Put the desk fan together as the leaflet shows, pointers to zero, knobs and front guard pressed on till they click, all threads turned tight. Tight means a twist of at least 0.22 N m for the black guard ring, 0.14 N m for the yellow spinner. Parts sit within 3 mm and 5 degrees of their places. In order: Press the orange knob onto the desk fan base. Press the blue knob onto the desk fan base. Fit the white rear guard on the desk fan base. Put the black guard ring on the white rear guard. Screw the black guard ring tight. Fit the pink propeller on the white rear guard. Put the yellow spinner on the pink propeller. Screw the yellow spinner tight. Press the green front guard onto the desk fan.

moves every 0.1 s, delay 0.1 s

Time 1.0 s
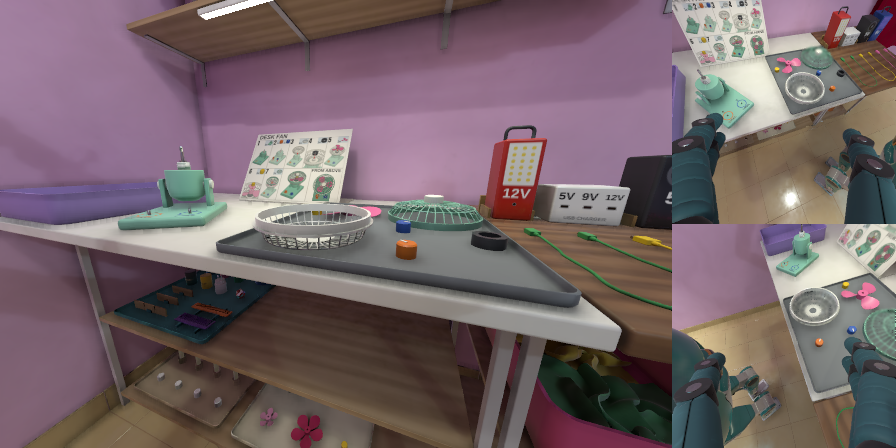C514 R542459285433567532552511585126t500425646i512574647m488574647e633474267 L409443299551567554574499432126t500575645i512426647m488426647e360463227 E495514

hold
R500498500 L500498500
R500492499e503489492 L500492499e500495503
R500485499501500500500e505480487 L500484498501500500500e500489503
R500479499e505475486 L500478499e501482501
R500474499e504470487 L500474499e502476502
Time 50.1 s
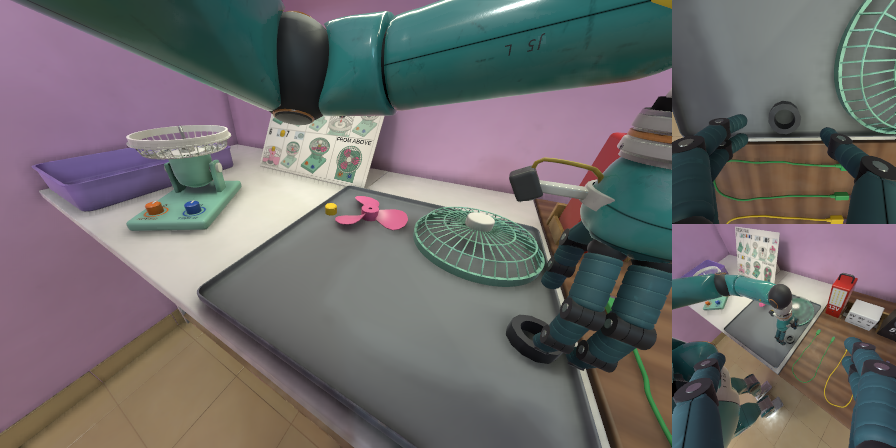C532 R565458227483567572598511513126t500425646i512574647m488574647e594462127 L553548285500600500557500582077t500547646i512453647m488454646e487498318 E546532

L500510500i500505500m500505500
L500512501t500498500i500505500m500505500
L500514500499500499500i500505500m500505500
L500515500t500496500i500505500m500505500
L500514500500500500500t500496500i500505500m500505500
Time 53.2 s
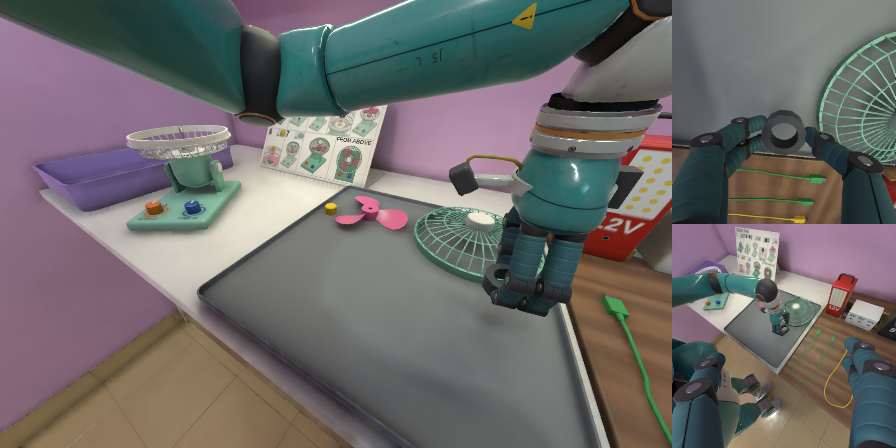C532 R565458230483567572598511513126t500425646i512574647m488574647e594462129 L542545302514599506531490595037t500529645i512474647m488474646e464499331 E546532

L460484544506472482500
L459484543506472482500
L458484542506472482500
L457483541505472483500
L457483540504472486500
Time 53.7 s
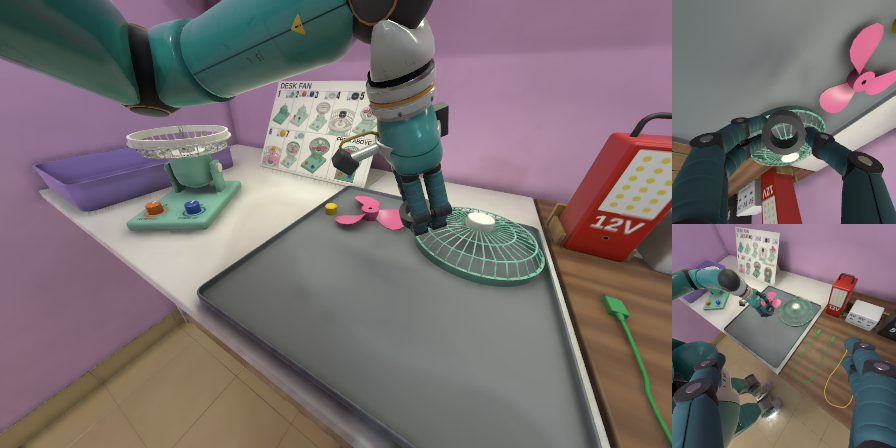C532 R565458227483567572598511513126t500425646i512574647m488574647e594462127 L521536324536588531473478594037t500529645i512474647m488474646e427496331 E546532

L456483539502472489500
L455484538499473491500
L454484537497473492500
L453483535496473493500
L451482534497473494500
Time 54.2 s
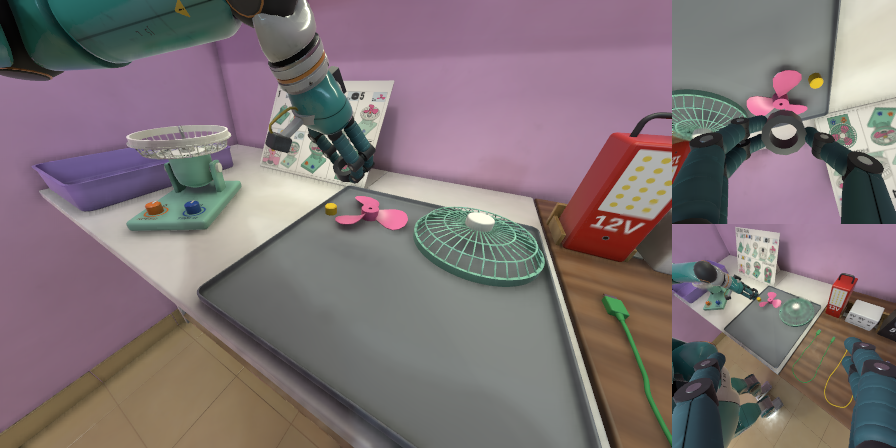C532 R565458227483567572598511513126t500425646i512574647m488574647e594462127 L498527343533581548430486570037t500529645i512474647m488474646e406486327 E546532

L450483533497474495500
L451483530497478496500
L452483529496479497500
L450483528492475496500
L448482528487470494500
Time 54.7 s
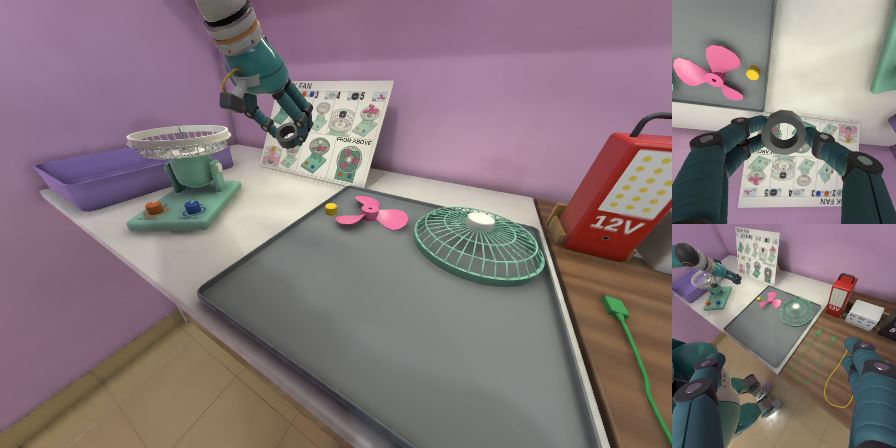C532 R565458227483567572598511513126t500425646i512574647m488574647e594462127 L469517362515583554404499528037t500529645i512474647m488474646e386471315 E546532

L446481527484468493500
L445482526481468494500
L444483525480469495500
L443484524480469496500
L443488521481470497500
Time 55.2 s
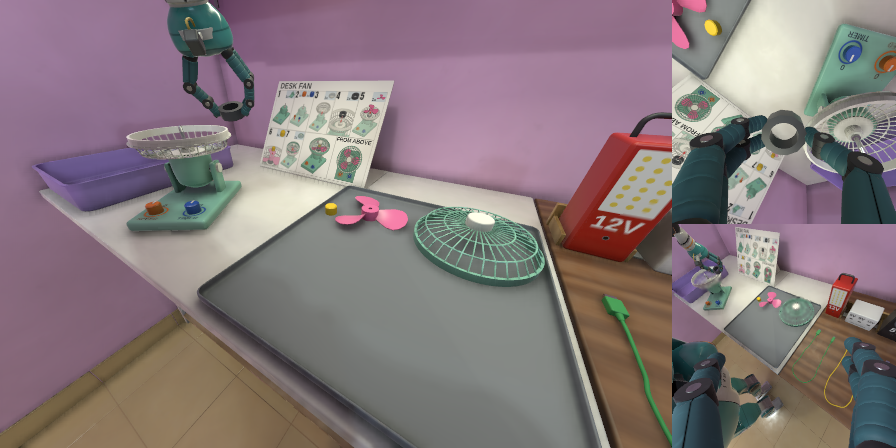C532 R565458227483567572598511513126t500425646i512574647m488574647e594462127 L441509374502595531404510475037t500529645i512474647m488474646e383474312 E546532

L444494519482472497500e503478504
L452508516486476498500e502481502
L461521512491481499500e501493501
L475533507495488500500e501508500
L488536504498494500500
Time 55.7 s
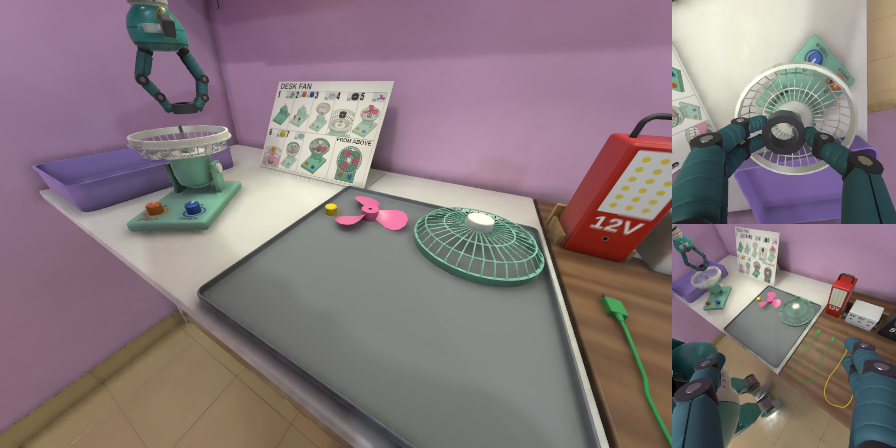C532 R565459227483567572598511513126t500425646i512574647m488574647e595463127 L413512382500600501429501430037t500529645i512474647m488474646e385468314 E546532

L496529502
L499517500500500500500
L500508499
hold
hold
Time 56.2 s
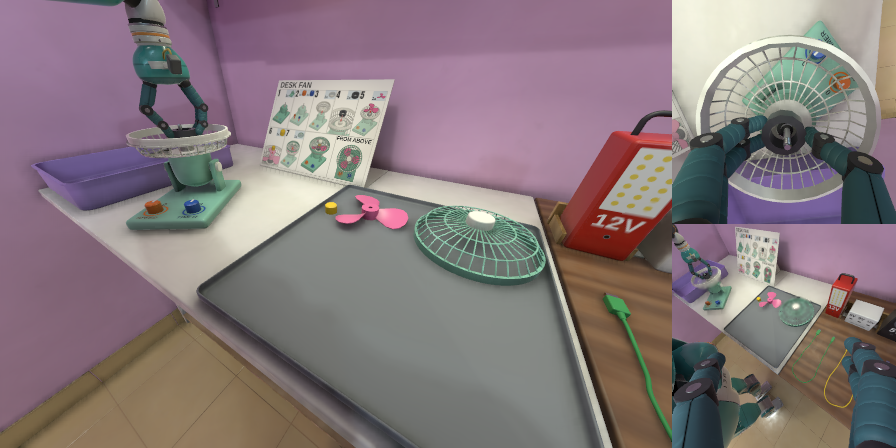C532 R565458227483567572599511513126t500425646i512574647m488574647e595462127 L411522383500600500431500428037t500529645i512474647m488474646e384471314 E546532

hold
L498500500
L497500501500500501500
L496500501
L496500501
hold
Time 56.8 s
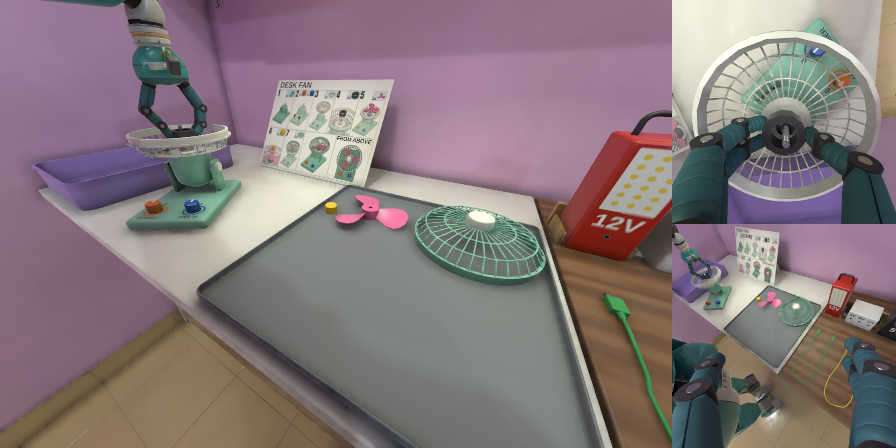C532 R565458227483567572598511513126t500425646i512574647m488574647e595462127 L410522383499600500431500428037t500529645i512474647m488474646e384471314 E546532

L499500500
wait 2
L500501500
L500502500
L500503500
L500504500499500500500
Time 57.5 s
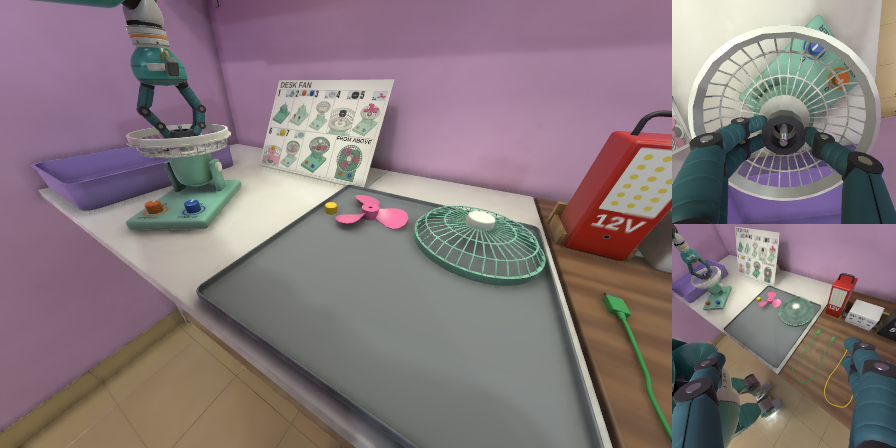C532 R565458227483567572598511513126t500425646i512574647m488574647e595462127 L409523383499600500431500428037t500529645i512474647m488474646e384471313 E546532

L500505500
L500505500
L500506500
L500506500
L500505500
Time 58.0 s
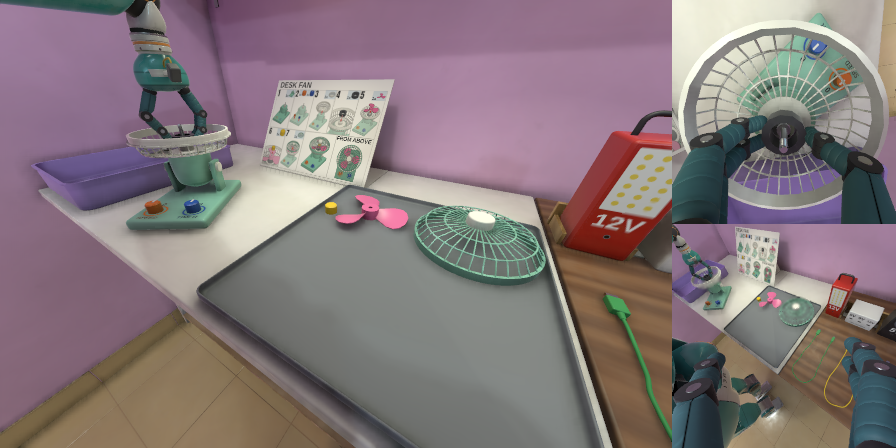C532 R565458227483567572598511513126t500425646i512574647m488574647e595462127 L409526383499600499431499428037t500529645i512474647m488474646e384472314 E546532

L500504500
hold
hold
L499502500500524500500t500483495i500515495m500513496
L499503500500549500500t500485496i500513496m500512497
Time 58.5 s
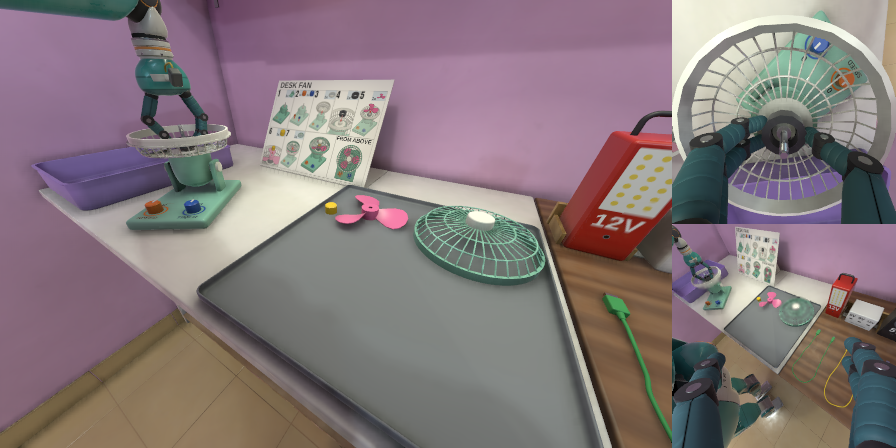C532 R565458230483567572598511513126t500425646i512574647m488574647e594461130 L409526386500600500428499431037t500529645i512474647m488475646e384472316 E546532

L499503500500559501500t500486497i500512497m500511498
L499503500500559501500t500487497m500510498
L499503500500560501500t500488497i500511497m500509498
L499503500500560500500
L499503500500560500500t500488497i500510497e500503500
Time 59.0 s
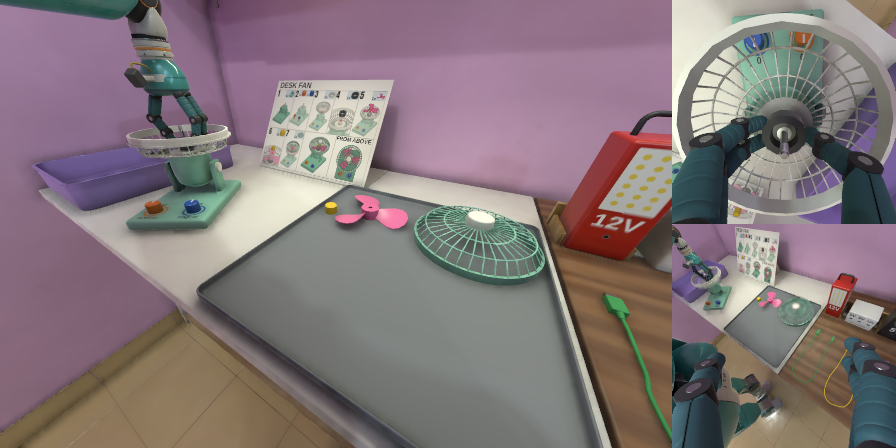C532 R565458230483567572598511513126t500425646i512574647m488574647e594462130 L409526386499600500402499520038t500529646i512474646m488474646e384471316 E546532

L499503500500559501500t500489497m500508498
L500503500500559501500
L500503500500559501500
L499503500500560500500t500489498
L499502500500560500500i500509498
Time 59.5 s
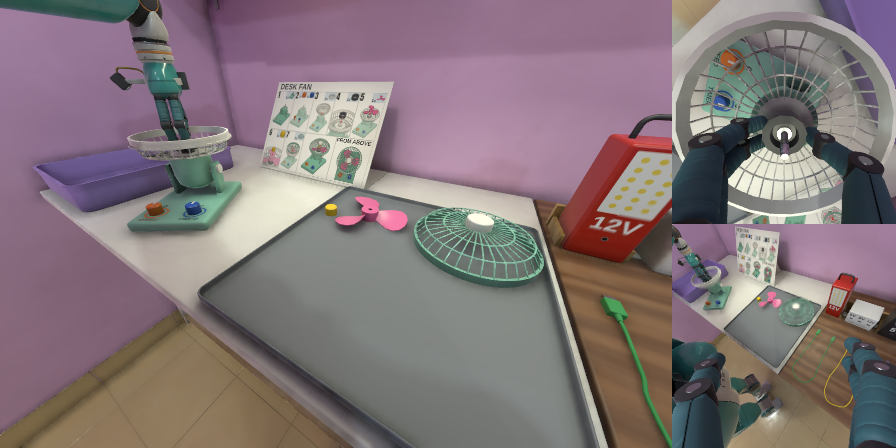C532 R565459230483567572598511513126t500425646i512574647m488574647e594462129 L409528386499600500473500596038t500529645i512474646m488474646e384471316 E546532

L500502500500559500500e500503500
L500503500500559500500
L500503500500560500500
L500503500500559500500
L500503500500560500500
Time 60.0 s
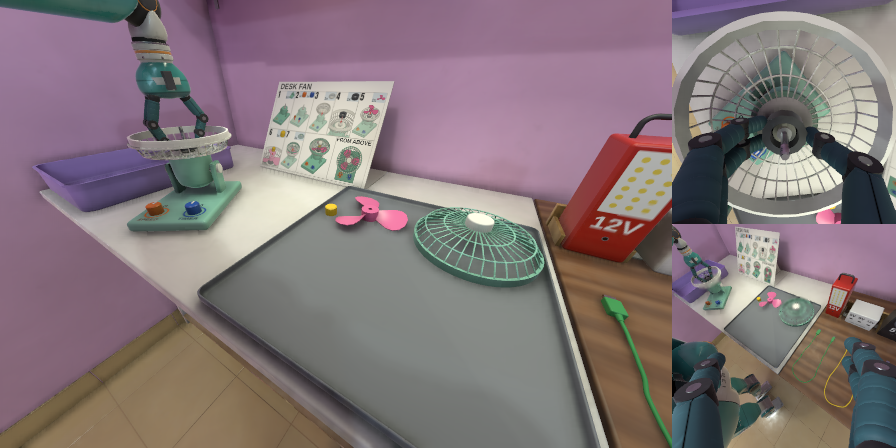C532 R565459227483567572598511513126t500425646i512574647m488574647e594462127 L409528383500600500574500567038t500530646i512474646m488475646e384471313 E546532

L500502500500560500500
L500503500500560500500
L500503499500559500500e499503499
L499503499500559500500
L499503500500559500500
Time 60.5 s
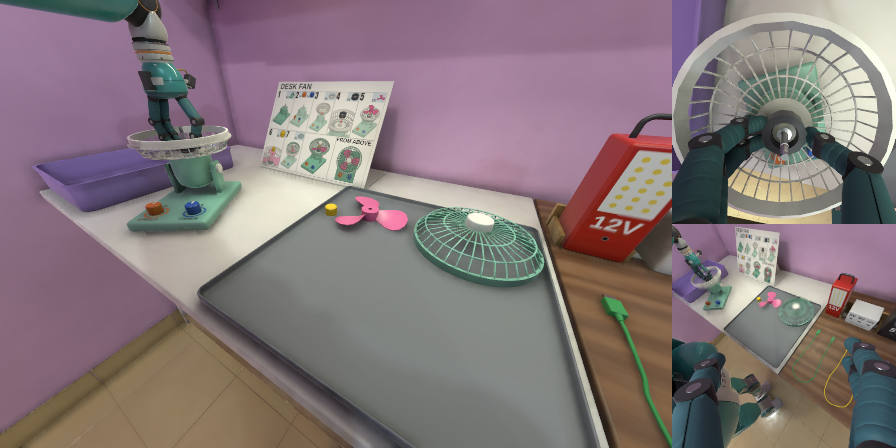C532 R565459230483567572598511513126t500425646i512574647m488574647e594462129 L409528386500600500593500464038t500529646i512474646m488474646e384470316 E546532

L499503500500560500500
L499503499500560501500
L499503499500559501500
L499503500500555500500
L499502500499534500500e501504500
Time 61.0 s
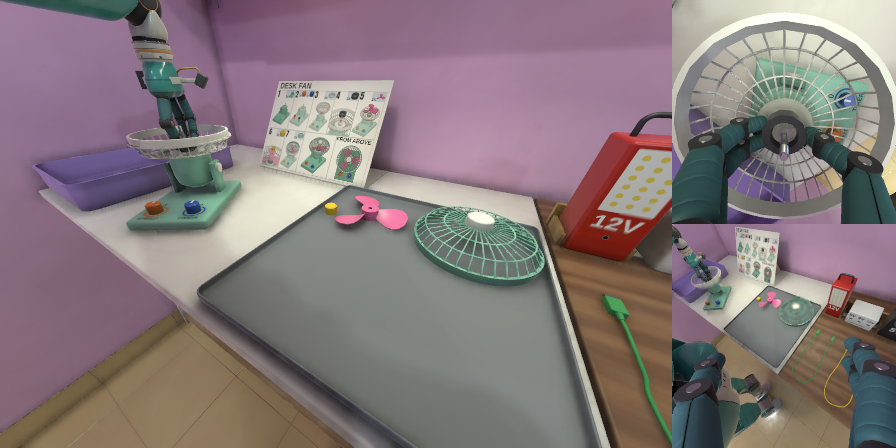C532 R565458230483567572598511513126t500425646i512574647m488574647e594462129 L409527386500600500509500400038t500529646i512474646m488474646e384469316 E546532

L499502500499513500500
L499503500500503500500
hold
hold
L500500500
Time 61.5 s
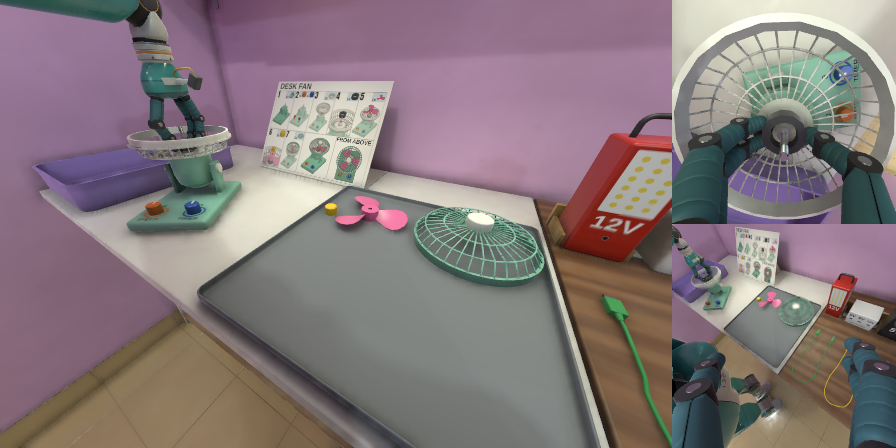C532 R565458230483567572598511513126t500425646i512574647m488574647e594462129 L409528386500600499478499402038t500529646i512474646m488474646e384470316 E546532

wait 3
L499502500500499500500t500491498i500508498m500507499
L499503500500498500500t500496499i500503499m500503499
L499503499500498500500t500501500i500499500m500499500
L499502499500495500500t500502500i500498500m500498500
L499502500500477500500t500503500i500497500m500497500
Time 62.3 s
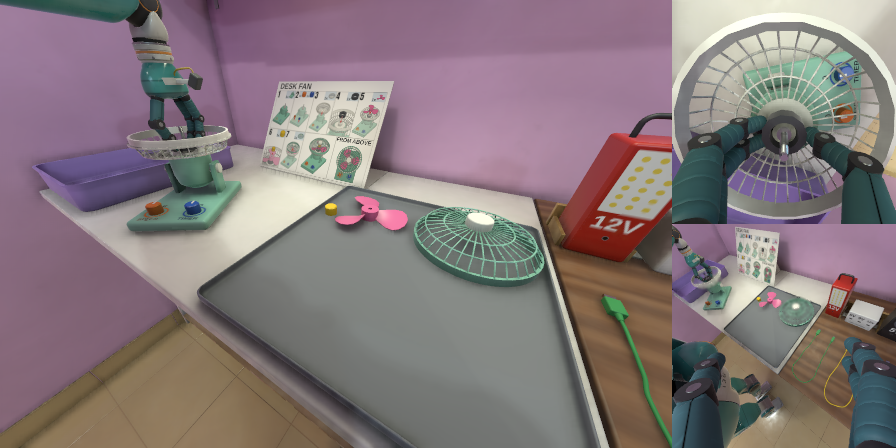C532 R565458230483567572598511513126t500425646i512574647m488574647e594462129 L409528386500600500480500402040t500530646i512473646m488473646e384470316 E546532

L500501500500456500500t500504500i500496500m500496500
L500500500500446500500t500506500i500494500m500494500
L500500500500445500500m500494500
L500500500500445500500t500502500i500496500e500503500
L500500500500444499500
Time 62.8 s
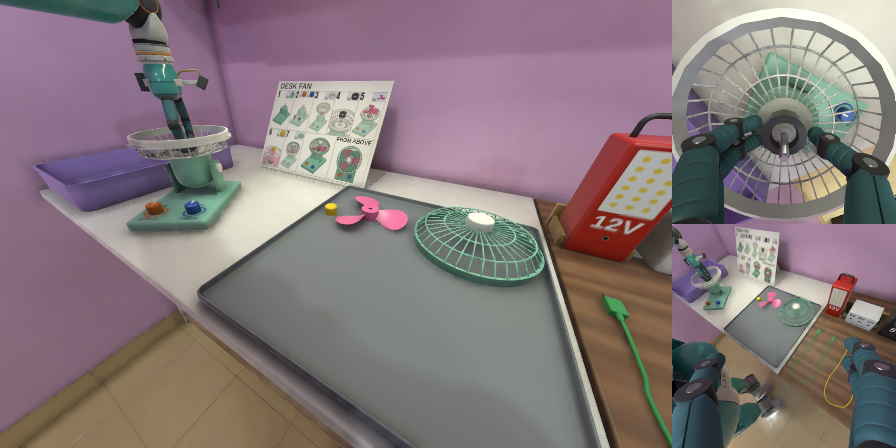C532 R565459227483567572598511513126t500425646i512574647m488574647e594462127 L409529383500600500552500415052t500536646i512467646m488467646e384470313 E546532

L500500500500444499500
L500500500500445500500
L501500500500445500500
L501500500500444500500e500503500
L500500500500444500500
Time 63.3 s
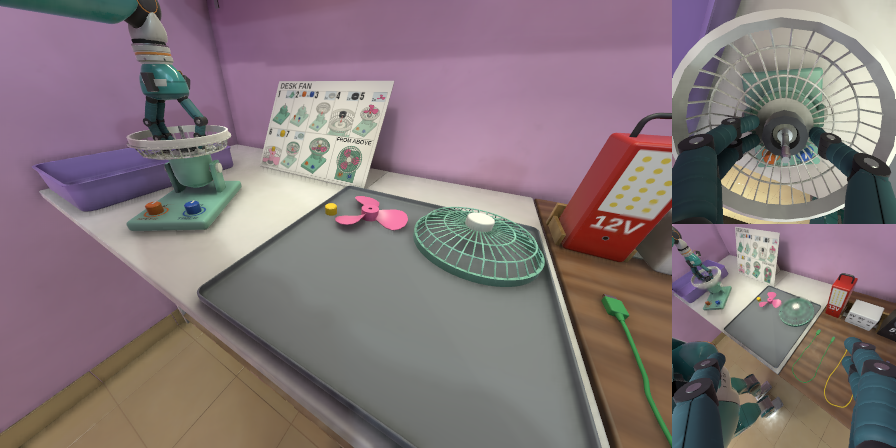C532 R565458227483567572598511513126t500425646i512574647m488574647e594462127 L409528383500600500599500512054t500536646i512465646m488465646e384471313 E546532

L500500500500445500500
L500500500500445500500
L500500500500445499500
L500500500500444499500e500504500
L500500500499445500500
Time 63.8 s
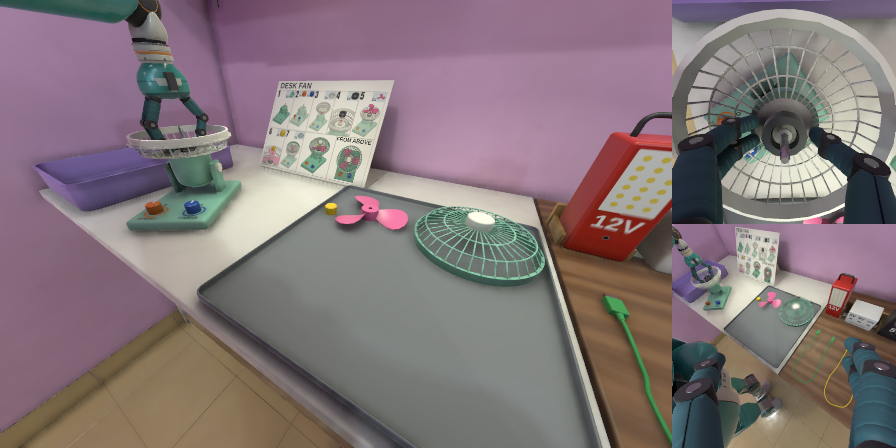C532 R565458227483567572598511513126t500425646i512574647m488574647e594462127 L409528383500600501549500587054t500536646i512465646m488465646e384471313 E546532

L500500500499445500500
L500500500500445500500
L500500500500445500500
L500500500500444500500e501504501
L500500500500445500500
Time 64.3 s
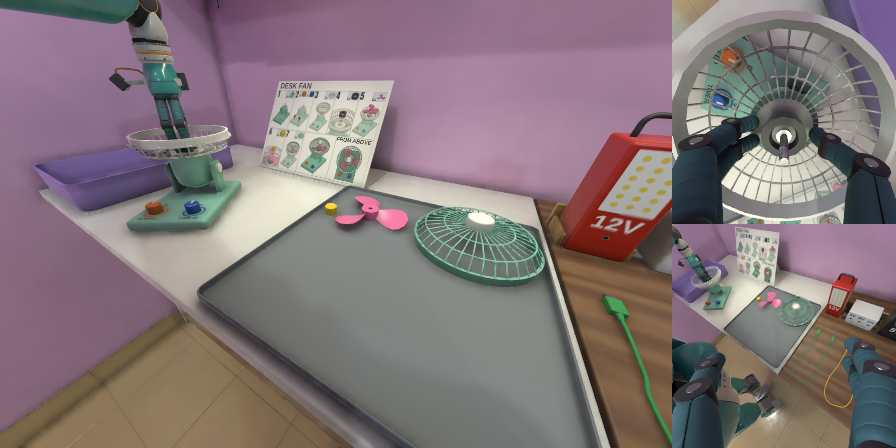C532 R565458227483567572598511513126t500425646i512574647m488574647e594462127 L409528383499600500441500581054t500536646i512465646m488465646e384472313 E546532

L500500500500445500500
L500500500500444500500
L500500500500445500500
L500500500500445500500e501504501
L500500500500445500500
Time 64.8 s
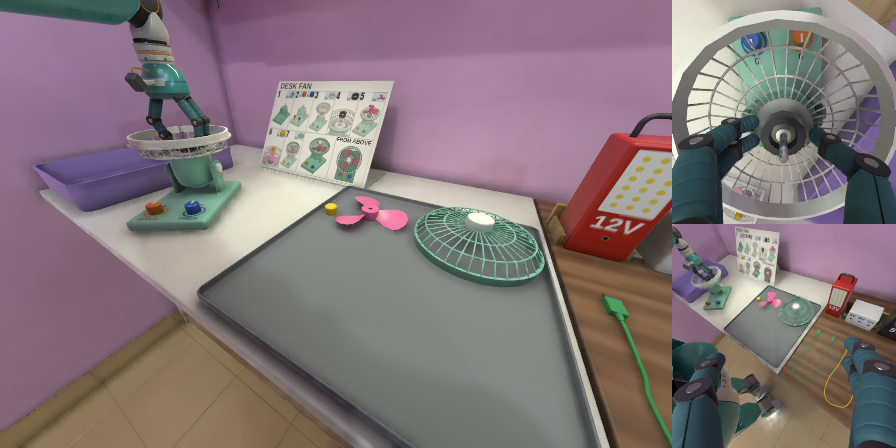C532 R565459227483567572598511513126t500425646i512574647m488574647e594462127 L409528383499600500400499491054t500536646i512465646m488465646e384473313 E546532

L500500500500445499500
L500499500500448499500
L500500500500467500500
L500500500500488500500
L500500500
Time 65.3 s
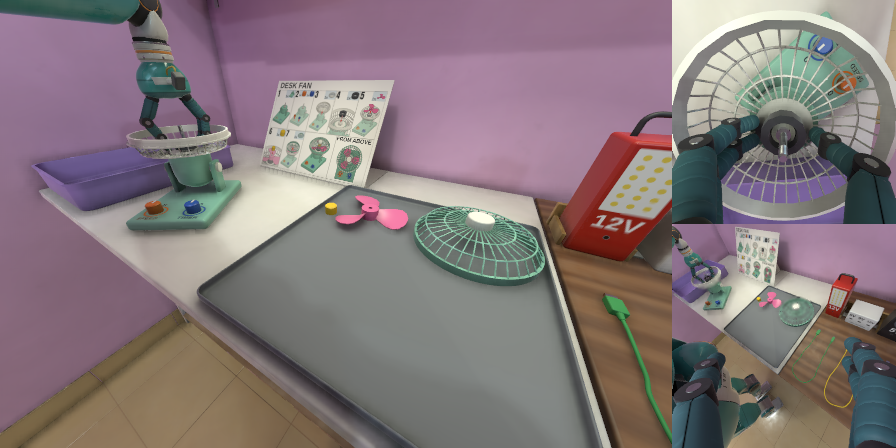C532 R565458227483567572599511513126t500425646i512574647m488574647e595462127 L409528383499600500438499422054t500536646i512465646m488465646e384473314 E546532

hold
Lt500495499i500504500m500504500
L500500500500502500500i500505500
Lt500495500m500505500
Lt500496500i500505500m500505500
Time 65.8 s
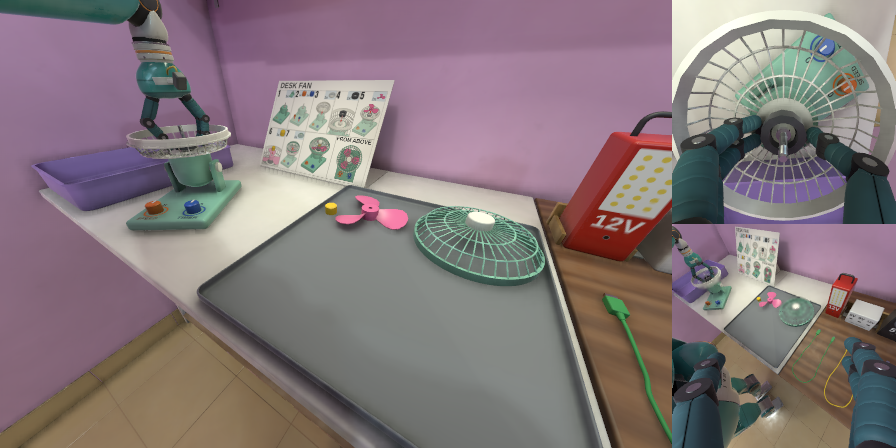C532 R565458227483567572598511513126t500425646i512574647m488574647e595462127 L409528383500600499437499422047t500532645i512468646m488468646e384473313 E546532

L500500500500501500500t500496500i500504500m500505500
Lt500501500i500504500m500504500
Lt500501500i500504500m500504500
Lt500498500i500501500m500501500
L500500500500504500500t500493499i500502500m500502500
L500500500500523500500t500489498i500505499m500505499e501502501
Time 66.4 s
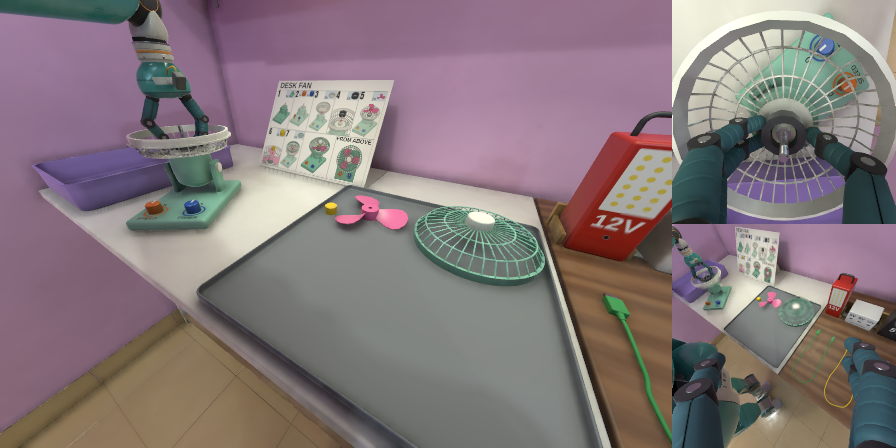C532 R565458227483567572598511513126t500425646i512574647m488574647e595462127 L409528383500600500436499423042t500532645i512473647m488473646e384473313 E546532

L500500500500543500500t500489497i500506498m500506498
L500501500500553500500t500489497i500508498m500508498
L500501500500556501500
L501500500500555501500
L501500500500555500500e500500500
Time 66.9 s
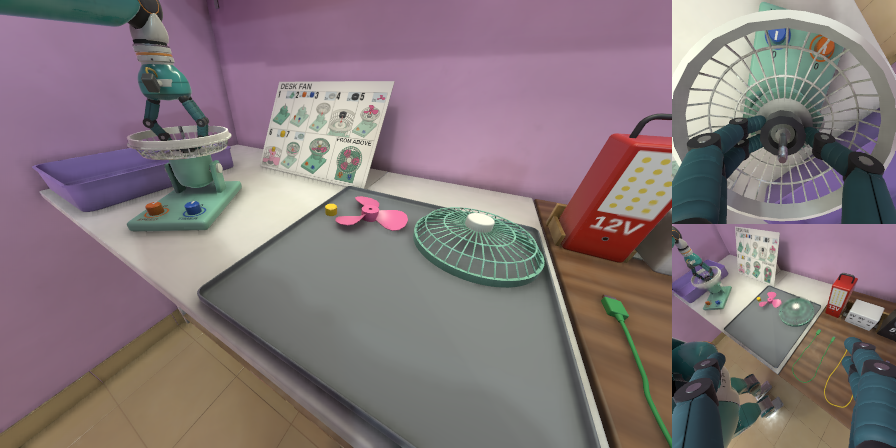C532 R565459227483567572598511513126t500425646i512574647m488574647e594462127 L409529383499600500400499497039t500529645i512473646m488473646e384473313 E546532

L500500500500556500500
L500500500500556500500
L500500499500555500500
L500500499500555500500
L500500499500555500500
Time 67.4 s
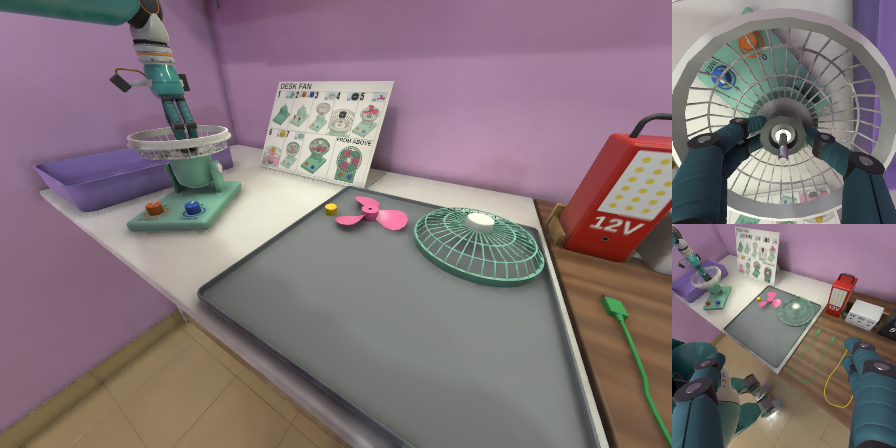C532 R565459227483567572598511513126t500425646i512574647m488574647e594462127 L409529383500600500447500584039t500529645i512473646m488473646e384472313 E546532

L500500499500556500500e499503498
L500500499500556500500
L500500499500555500500
L500500499501555500500
L499500499501555500500
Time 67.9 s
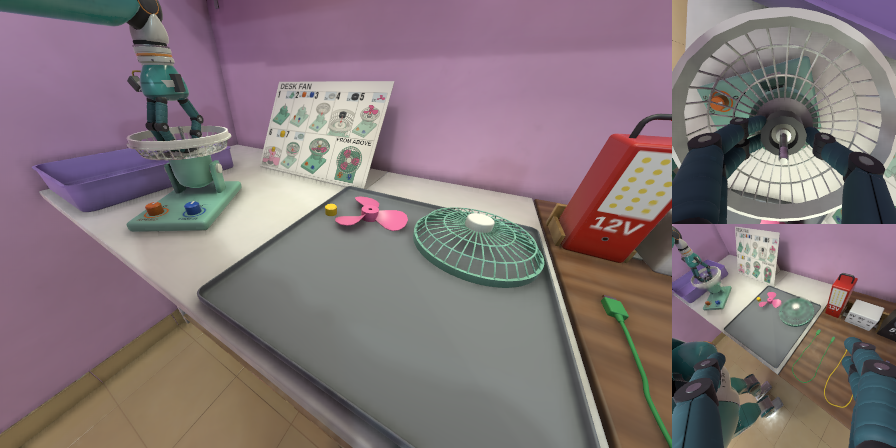C532 R565459227483567572598511513126t500425646i512574647m488574647e594462127 L409529383500600500546500589039t500529645i512474646m488474646e384472313 E546532

L499500499500556501500
L499500499500556501500
L499500499500556500500
L499500499500555500500e500504500
L499500500500555500500
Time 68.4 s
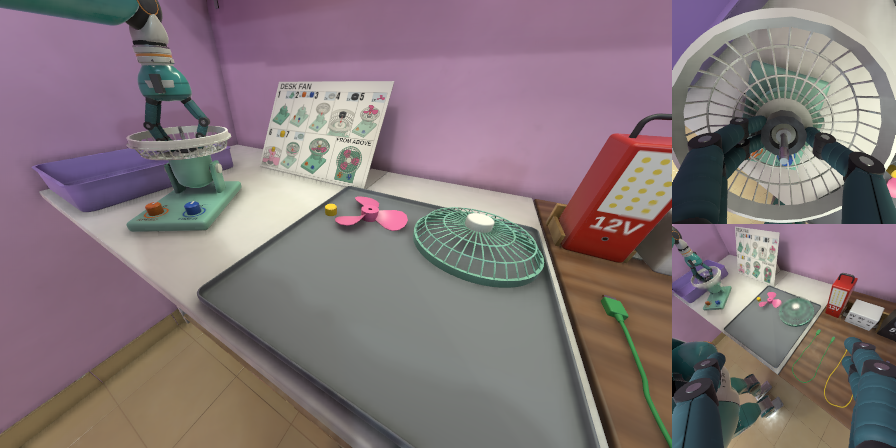C532 R565459230483567572598511513126t500425646i512574647m488574647e594462129 L409529386500600500599500515039t500530645i512474646m488474646e383470315 E546532

L499500500500556500500
L499500500500556500500
L499500500500555500500
L499500500500555500500
L499500500500555500500
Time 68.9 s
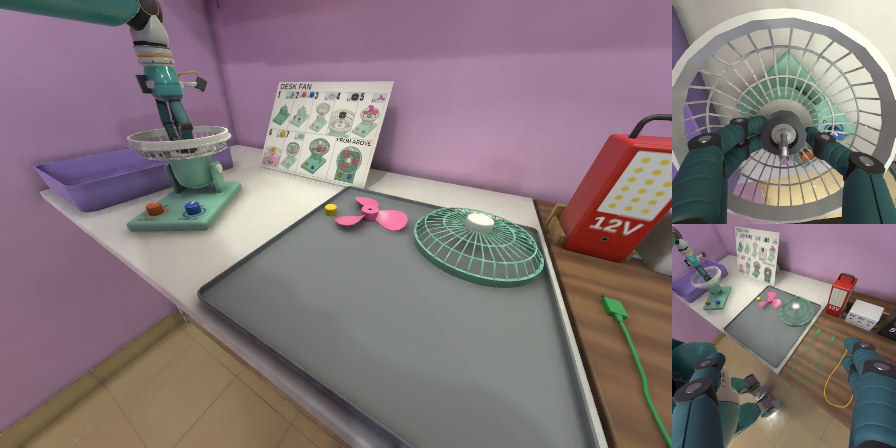C532 R565459230483567572598511513126t500425646i512574647m488574647e594462129 L409529386500600499556499417039t500530645i512474646m488474646e384470316 E546532

L499500500500556500500
L499500500501552500500e499501500
L499500500501533500500
hold
hold
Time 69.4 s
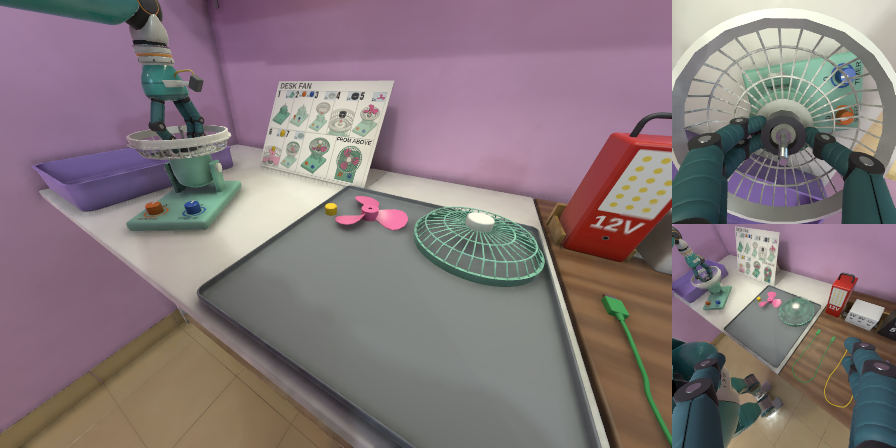C532 R565458230483567572598511513126t500425646i512574647m488574647e594462129 L409529386500600500479500402039t500529645i512474646m488474646e384470316 E546532

hold
Lt500492498i500505499m500505499
L499500500500498500500t500497500i500502500m500502500
Lt500501500i500499500m500499500
L500500500500495500500t500502500i500498500m500498500
L500500500499476500500t500503500i500497500m500497500
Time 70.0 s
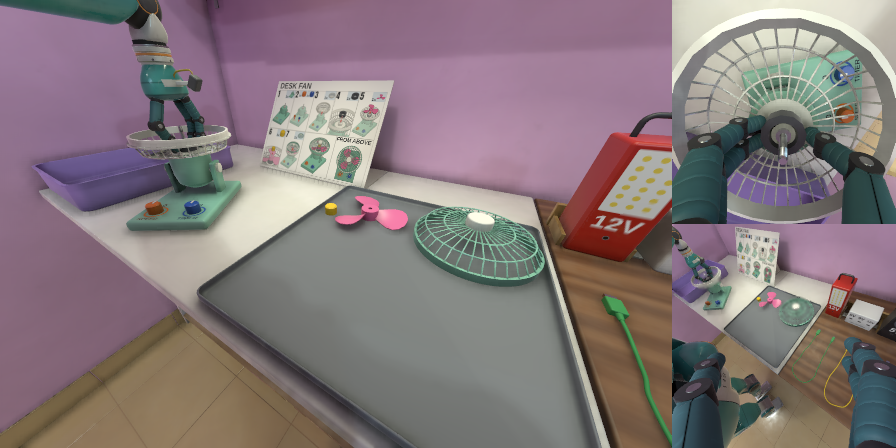C532 R565458230483567572598511513126t500425646i512574647m488574647e594462129 L409529386500600500480500402041t500531645i512472647m488472647e383470316 E546532

L500500500499456500500t500504500i500496500m500496500
L499500500500446500500t500504500i500493500m500494500e499503499
L500500500500444500500
L500500500500444500500t500502500i500496500
L501499500500445500500i500499500
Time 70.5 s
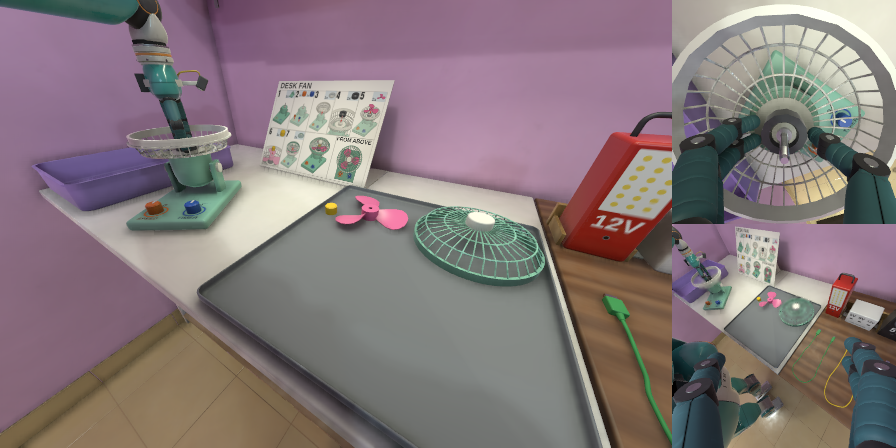C532 R565458227483567572598511513126t500425646i512574647m488574647e594462127 L409529383500600499561499420052t500535645i512465647m488466647e384470313 E546532

L500500500500445500500e500503500
L500500500500444500500
L500500500500444500500
L501500500500445500500
L501500500500445500500
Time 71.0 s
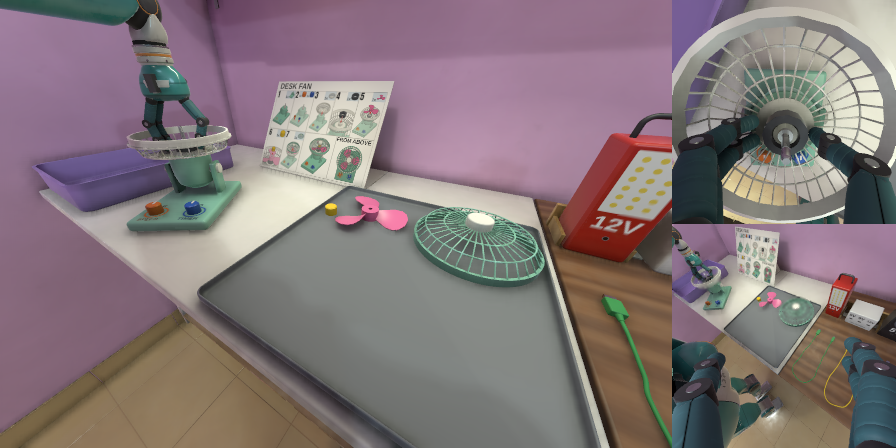C532 R565459227483567572598511513126t500425646i512574647m488574647e594462127 L409529383500600500599500512054t500536645i512465647m488465647e384471313 E546532

L500500500500444500500e500503500
L500500500500444500500
L500500500500445500500
L500500500500445500500
L500500500500445500500
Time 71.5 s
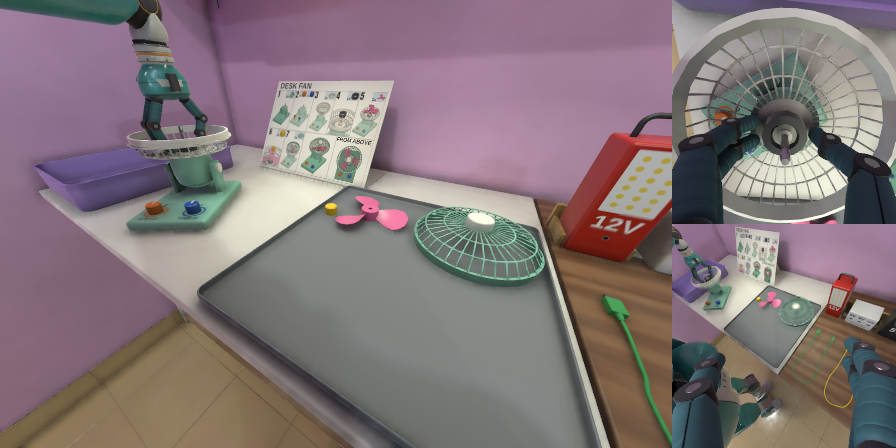C532 R565458227483567572598511513126t500425646i512574647m488574647e594462127 L409529383500600500540500592054t500536645i512465647m488465647e384471313 E546532

L500500500500445500500e500505499
L500500500500444500500
L501500500500444499500
L500500500500445500500
L500499500500445500500
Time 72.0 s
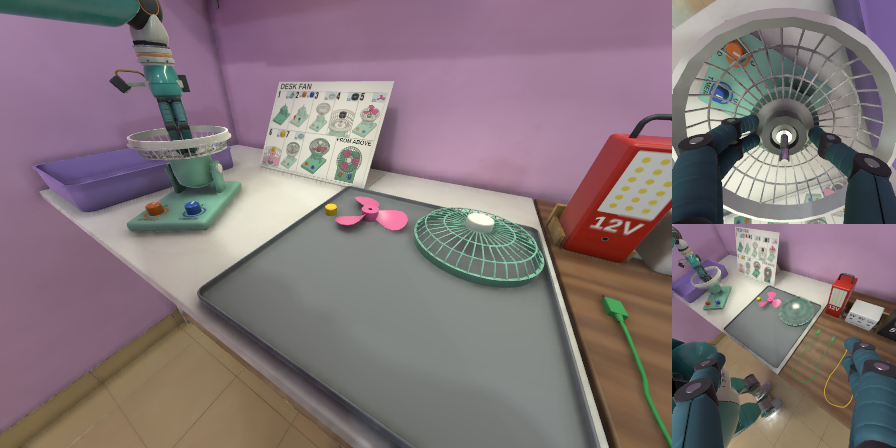C532 R565459227483567572598511513126t500425646i512574647m488574647e594462127 L409529383499600500434500575054t500536645i512465647m488465647e384473313 E546532

L500499500500444500500
L500500500500444500500
L499500500500445500500e501505501
L499500501500445499500
L500500501500445499500
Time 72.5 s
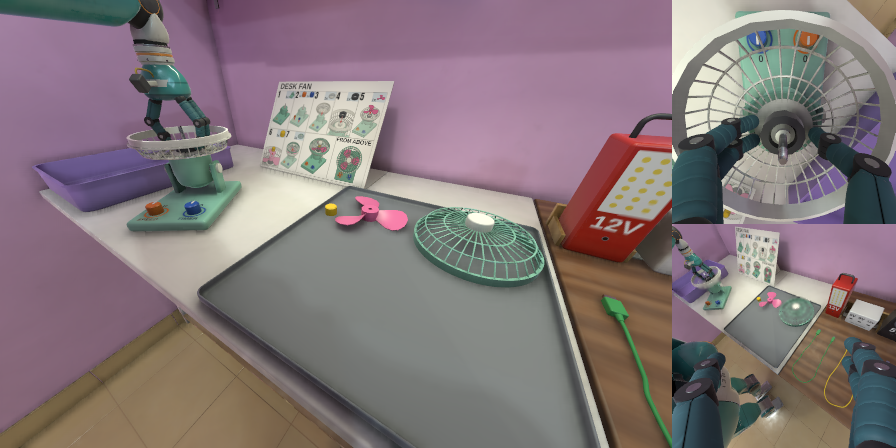C532 R565459227483567572598511513126t500425646i512574647m488574647e594462127 L409529383499600500400499491054t500536645i512465647m488465647e384473313 E546532

L500500500500445500500
L500500499500448500500
L500500499500467500500
hold
hold
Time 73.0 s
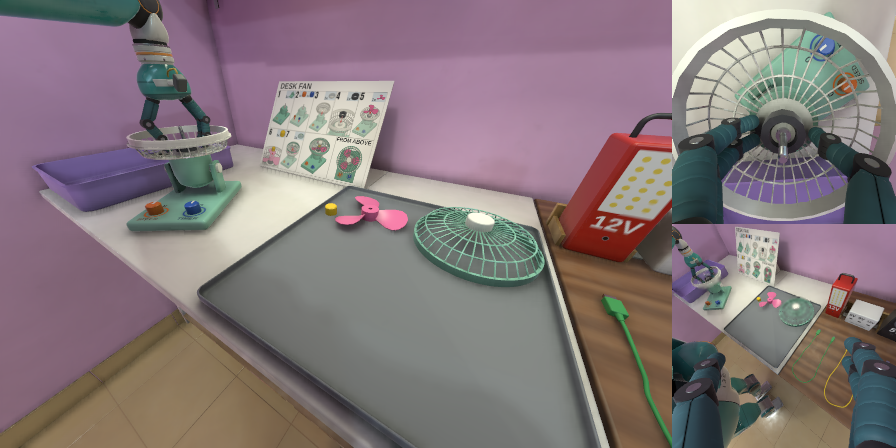C532 R565459227483567572598511513126t500425646i512574647m488574647e594462127 L409529383499600500438499422054t500536645i512465647m488465647e384474313 E546532

hold
L500500500500501500500t500495500i500505500m500505500
L500500500500502500500
Lt500495500i500505500m500505500
Lt500495500i500505500m500505500
Lt500495500i500505500m500505500
